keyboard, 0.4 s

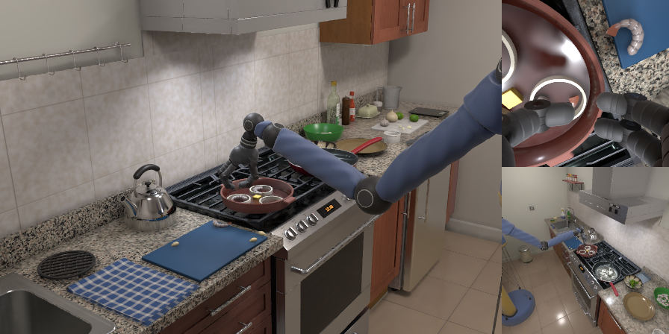R -76 746 1950, -28 95 11, -88 -21 -43, 21, tips 0 -23 159, 15 21 160, -15 21 160. Base. Camera 1780, -1 32 95, 100 3 0

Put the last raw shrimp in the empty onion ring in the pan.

> a35 f3 s68 i6 q15 l2 x1
